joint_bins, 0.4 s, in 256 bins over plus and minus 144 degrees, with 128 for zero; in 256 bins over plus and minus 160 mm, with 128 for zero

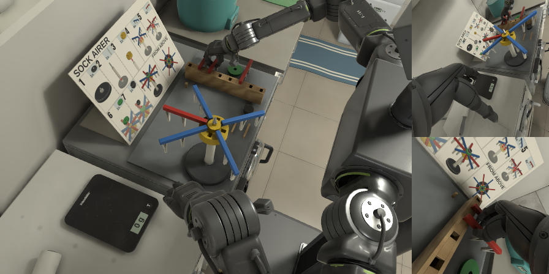R joints 82 63 -104 103 43 -51 57, 554 -322 84, 1 -16 -99, 100 3 0, 8, tips 13 30 104, 20 51 105, 6 50 105, -8 34 52, -17 33 47. L joints 100 96 -68 134 108 -81 7, 337 305 344, -6 5 -100, -82 57 8, 81, tips 13 10 103, 18 -89 104, 3 -90 105, -11 -90 102, -24 -88 86. Torso joints 785. Base. Camera 264 512 939, 18 -52 -83, -91 -42 7

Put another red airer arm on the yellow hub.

134 128 131 136 134 117 126 0 128 128 128 128 128 128 128 128 128 128 128 126 128 128 126 128 128 128 128 128 128 128 255 128 128 128 128 128 128 128 128 128 128 128 128 128 128 128 128 128 128 128
